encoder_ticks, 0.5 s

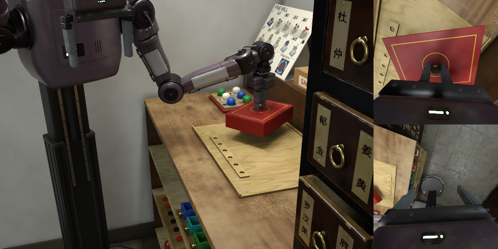R joints 148 9 -137 77 -77 62 140, 522 -125 1342, 0 0 -100, 0 -100 0, 110. L joints 3 18 51 97 22 -115 107, 295 606 987, 0 0 -100, 0 100 0, 23. Torso joints 852. Base. Camera 1257 -474 1521, -73 56 -39, 61 79 -4
3735,2150,493,2928,1168,2753,3645,110,2082,2253,2632,3155,2301,742,3265,23,852,0,0,2048

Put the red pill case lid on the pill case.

3735,2149,493,2928,1168,2754,3644,110,2074,2249,2881,3160,2123,734,3386,13,851,0,0,2048
